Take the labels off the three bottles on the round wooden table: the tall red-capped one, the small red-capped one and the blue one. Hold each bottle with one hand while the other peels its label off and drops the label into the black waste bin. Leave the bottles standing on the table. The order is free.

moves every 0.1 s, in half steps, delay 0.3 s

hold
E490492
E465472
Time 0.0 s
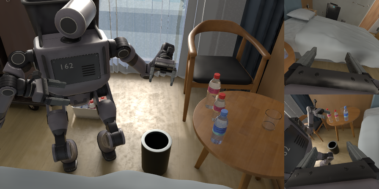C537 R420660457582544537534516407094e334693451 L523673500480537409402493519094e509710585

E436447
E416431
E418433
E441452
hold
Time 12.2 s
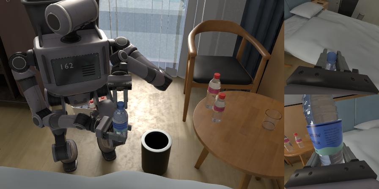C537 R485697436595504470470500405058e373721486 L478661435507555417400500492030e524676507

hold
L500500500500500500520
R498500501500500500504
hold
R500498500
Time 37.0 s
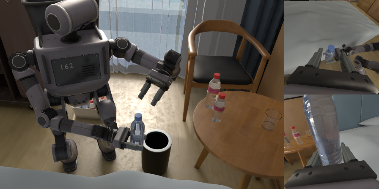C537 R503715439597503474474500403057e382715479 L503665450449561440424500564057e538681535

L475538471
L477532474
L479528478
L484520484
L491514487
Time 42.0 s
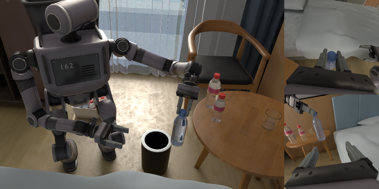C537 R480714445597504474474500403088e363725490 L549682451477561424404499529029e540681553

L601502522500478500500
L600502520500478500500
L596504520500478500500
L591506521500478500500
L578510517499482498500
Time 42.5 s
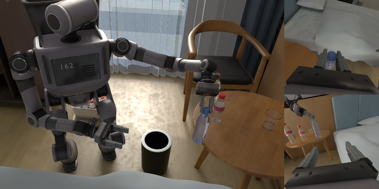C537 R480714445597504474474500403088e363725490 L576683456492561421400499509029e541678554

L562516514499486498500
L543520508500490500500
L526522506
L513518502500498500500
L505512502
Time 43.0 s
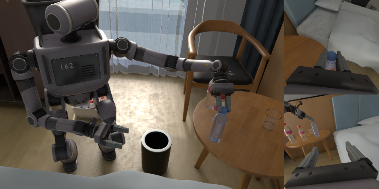C537 R480714445597504474474500403088e363725490 L596688461504561421400500494029e542676550

L501506502
L498504501
L500504500
L500504500500500500528
Le498508496
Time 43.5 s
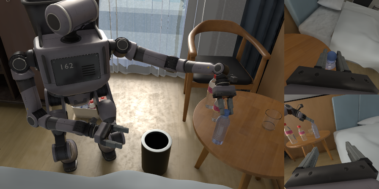C537 R480714445597504474474500403088e363725490 L597690461505561421400500493029e542676550

hold
hold
hold
hold
hold
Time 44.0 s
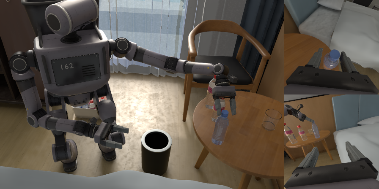C537 R480714445597504474474500403088e364725491 L597691461505561421400500493057e541677550

hold
hold
hold
hold
R500502500
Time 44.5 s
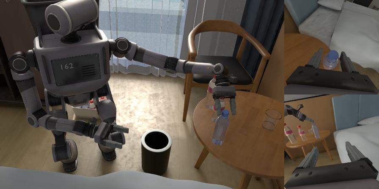C537 R480714445597504474474500403088e364725491 L597691461505561421400500493057e541677550

hold
hold
hold
L499492507
L499484514
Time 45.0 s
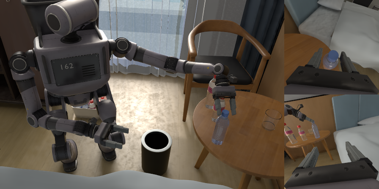C537 R480714445597504474474500403088e363725490 L597691461505561421400500493057e541677550

L497470524
L499462535
L499458553501494502500
L499458564501490502500e499482569
L496466571500486500500e494498567
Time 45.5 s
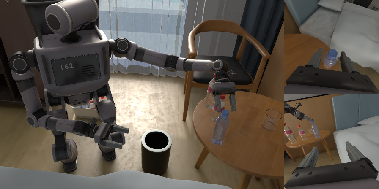C537 R480714445597504474474500403088e363725490 L597685466505561421400500493057e542675554

L496478571502484499500e487512560
L499484576502480499500e481528549
L499486585501476502500e477538545
L500490596501474502500
L500490600501472502500
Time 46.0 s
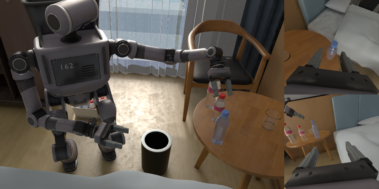C537 R480714445597504474474500403088e363725490 L596676487518561423403500477057e540676571

L501490605501470502500
L502490606503470501500
L501490605503470501500
L501490605501470502500
L500490603501470502500
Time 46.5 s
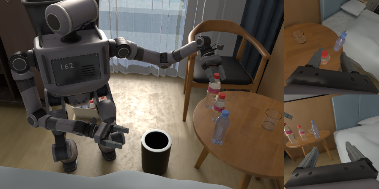C537 R480714445597504474474500403088e363725490 L596673512535562430411500455057e532688580

L500492591501474502500
L499494573501478502500
L499498553501484502500
L500500532
L501502513500496500500
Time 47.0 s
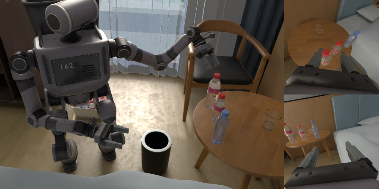C537 R480714445597504474474500403088e363725490 L595670537551562441424499434057e527694584

hold
hold
hold
L504508495
L509518488
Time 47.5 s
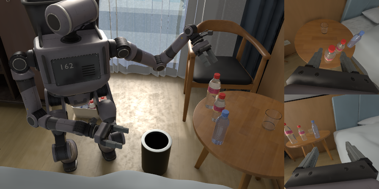C537 R480714445597504474474500403088e363725490 L595670541553562443427499431057e526694585

L515532482
L520540478
L522540474
L522538474
L521532477
L519526480
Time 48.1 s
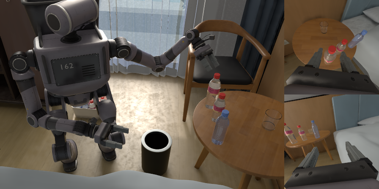C537 R480714445597504474474500403088e363725490 L599678536553563443427499431057e524697584

L513518486
L509512491
hold
hold
L500498500500500500465
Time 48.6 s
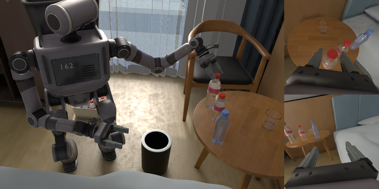C537 R480714445597504474474500403088e363725490 L603684531553563443427499431057e524698583

hold
hold
hold
hold
hold
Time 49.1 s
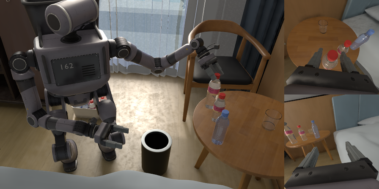C537 R480714445597504474474500403088e363725490 L604685531553563443427499431029e524698583

hold
L500500500500500500493
hold
hold
L500498500
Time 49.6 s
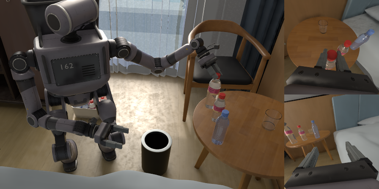C537 R480714445597504474474500403088e363725490 L604685531553563443427499431029e524698583

L497494499
L494486497500502500500
L487476493500504500500
L474470487499510498500
L459468479499514498500
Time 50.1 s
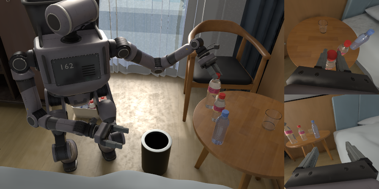C537 R480714445597504474474500403088e363725490 L603684531552563443427499432029e524698583

L442470470500520500500
L426474461500526500500
L413484454500532500500
L406490449498536501500
L402492447498538501500
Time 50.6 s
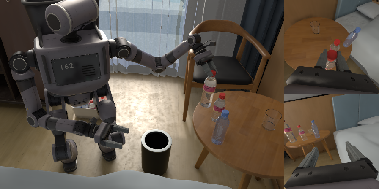C537 R480714445597504474474500403088e363725490 L591677524544563436417500444029e525697583

L400492448500538500500
L400494450500536500500e497512486
L399498449498536501500e498512485
L400500448498538501500
L404500450498538501500
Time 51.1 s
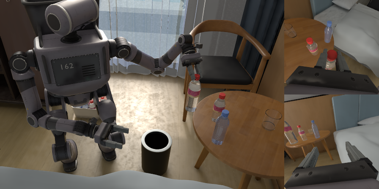C537 R480714445597504474474500403088e363725490 L562676509518563425403500477029e524699581

L404502450498536501500
L404504450498534501500
L405506452498534501500
R499500503 L405506452498536501500
R502500517502494499500 L405506452498536501500
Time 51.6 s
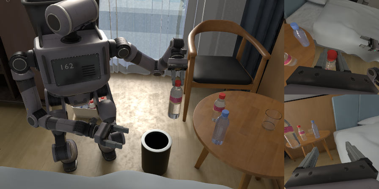C537 R480714445597504474474500403088e364725491 L536677495492563423400500510029e525700578

R509500536502488499500 L408504453498534501500
R515500565500480500500 L411504455498532501500
R521500591499472498500 L418504459498530501500
R523498604499468498500 L428504464498526501500
R521500600500468500500e497484461 L443502472498522501500
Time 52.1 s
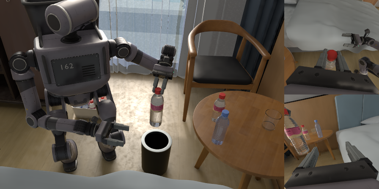C537 R482714453598504483483501402088e362725489 L514679483471563428407500538029e530696573

R517500580500474500500e501484465 L462500480498516501500
R510502552500484500500e503488476 L476498486500510500500
R505500525500492500500e501494486 L489498492
hold
hold
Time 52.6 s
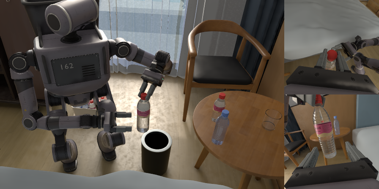C537 R487715476600503507507500400088e361722482 L499680476458563435416500554029e534691567

L501496502498500501500
hold
hold
R510500501
R523500504
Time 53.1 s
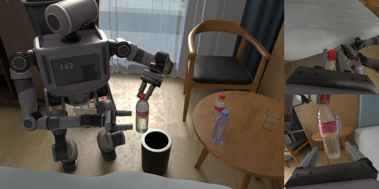C537 R487714476600503508508500400088e362722481 L500680476458563434416500554029e534691567

R538498507 L500498500
R550498507
R556496506
R555498504
R549498505
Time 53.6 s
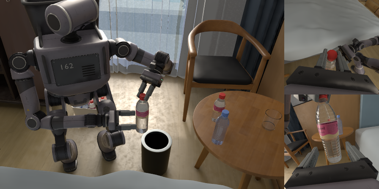C537 R497714478600503508508500400088e369720481 L500680476458563434416500554029e534691567

R541498505
R530500501
R521500500
hold
hold
